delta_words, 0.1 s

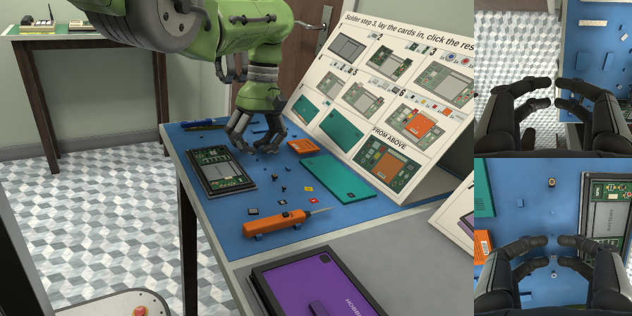R 57 339 574, -3 98 -20, -92 -10 -39, 12, tips 18 -14 131, 18 14 130, -18 14 130, -18 -14 130. L -2 265 802, 0 100 0, 38 0 -92, 4, tips 18 10 130, 18 -10 131, -18 -10 131, -18 10 131. Base. Camera 350, 3 53 85, 100 -6 0

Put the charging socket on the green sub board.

R down 2 near 1 tipaway 0 open 1t500500500i500500500m500500500r500500500 L right 0 open 1t500500500i500500500m500500500r500500500 B500500500
